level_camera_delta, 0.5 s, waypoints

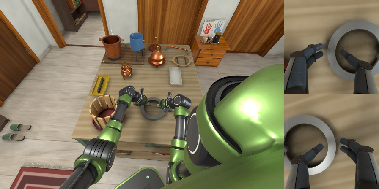R 160 786 468, 7 94 33, 98 0 -21, 43, tips 0 -30 146, 12 29 147, -12 30 146. L 1 787 502, 7 94 33, 98 0 -21, 43, tips 0 30 146, 12 -30 147, -12 -29 147. Base. Head -32 53. Camera 1594, 0 80 60, 100 0 0

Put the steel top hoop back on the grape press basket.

R500528500500500500473t500513500i500485500m500487501 L500527500500500500478t500485498i500513498m500512498 B501500500 E504501
